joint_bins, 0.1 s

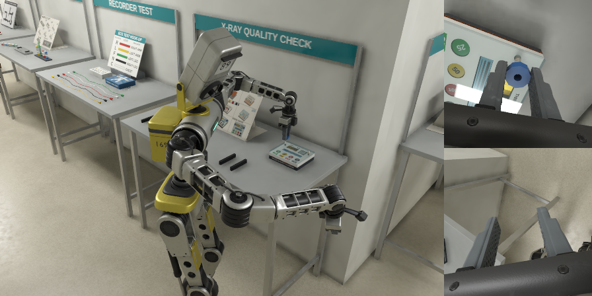R joints 81 44 -84 74 -74 65 -152, 571 -188 145, 18 49 -85, -1 -87 -50, 44. L joints 102 88 -115 92 -90 77 161, 360 519 89, -1 0 -100, 40 92 0, 26. Torso joints 474. Base. Camera 411 -1219 984, -19 85 -49, 98 22 0

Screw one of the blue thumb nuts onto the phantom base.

128 128 128 128 128 128 128 103 127 127 127 127 128 126 128 38 128 128 128 128
